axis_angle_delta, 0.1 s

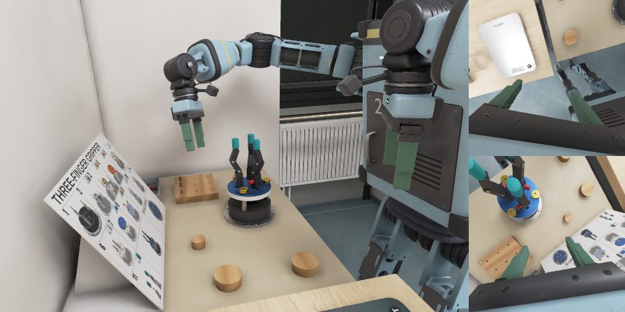R 538 -250 228, -7 25 -97, 49 85 18, 72. L 291 194 284, 0 0 -100, -57 -82 0, 94. Base. Camera 663 553 473, -26 -91 -33, -96 29 -4

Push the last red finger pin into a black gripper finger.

right position: -0.1 3.2 1.9; rotation: -0.16 -0.25 0.95 24.6; gripper: 9.0
left position: 0.0 0.0 0.0
